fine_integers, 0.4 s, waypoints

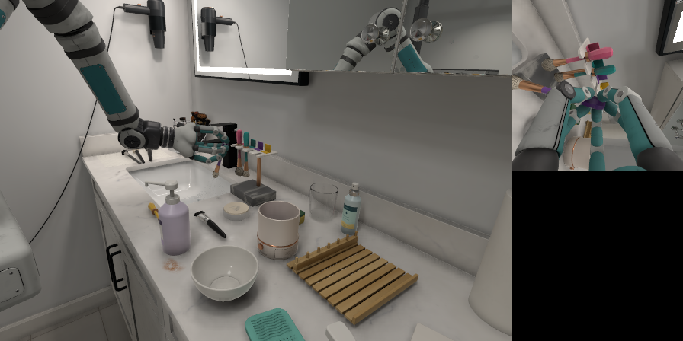R 676 108 193, 88 -43 -20, -33 -86 39, 20, tips 0 -22 146, 13 -6 145, 10 15 145, -10 11 146, -21 -4 144. Base. Camera 136 -527 415, 69 64 -34, 68 -73 2
67634,10847,19347,20917,-506,15469,2021,0,-2193,14594,1345,-576,14524,1015,1462,14458,-994,1069,14554,-2103,-421,14448,0,0,0

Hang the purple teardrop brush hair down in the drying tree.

69643,7428,22003,18789,6889,14325,546,-100,-782,13878,-280,943,13223,95,267,13590,998,-36,13253,-394,-1455,13725,-3,0,0
